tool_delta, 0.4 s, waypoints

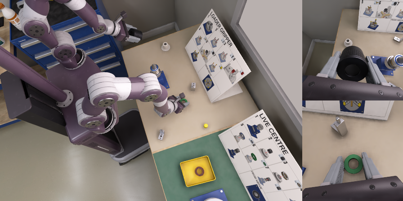R 30 1065 415, 51 73 45, 66 0 -75, 45. L -210 811 716, 60 75 28, 27 14 -95, 58. Base. Camera 1085, -14 92 37, 99 15 0

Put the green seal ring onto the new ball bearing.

R511499488502500498490 L500500499500500500490 B500500500
